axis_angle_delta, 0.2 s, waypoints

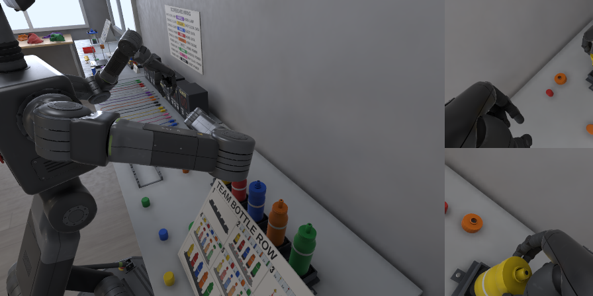R 487 -174 154, 0 0 -100, 96 -28 0, 47, tips 16 16 124, 24 78 125, 6 78 125, -10 42 56, -22 42 51. L 451 117 351, 0 0 -100, -91 42 0, 8, tips 15 -30 125, 15 -63 126, 6 -43 75, -10 -40 66, -22 -39 59. Base. Camera -64 -742 732, 57 60 -56, 72 -69 -1

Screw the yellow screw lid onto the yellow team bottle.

right position: 0.0 0.2 -0.1; rotation: -0.01 0.02 -1.00 28.5; gripper: 3.3; thumb: 0.3 3.8 -1.2; index: -0.3 -2.0 -0.4; middle: 0.0 -2.1 -0.6; ring: 0.0 -0.1 0.1; little: 0.0 0.0 0.0
left position: 0.0 0.0 0.0; rotation: -0.19 0.98 -0.04 0.1; thumb: 0.0 0.0 0.0; index: 0.1 0.0 0.0; middle: 0.0 0.0 -0.1; ring: 0.0 0.0 0.0; little: 0.0 0.0 0.0
base: 0.0 0.0 0.0
